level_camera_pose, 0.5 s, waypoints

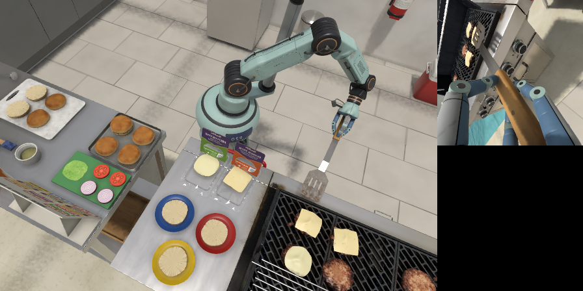R 595 1014 730, -35 64 -68, 30 77 57, 13, tips 0 -31 145, 4 5 146, -5 5 146. Base. Camera 1121, 5 84 54, 100 -5 0
R649753433465564432530577557013t500500500i500500500m500500500 B500500500

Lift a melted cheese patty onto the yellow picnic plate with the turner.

R652756435467565432529576559033t499523491i467479467m535480464
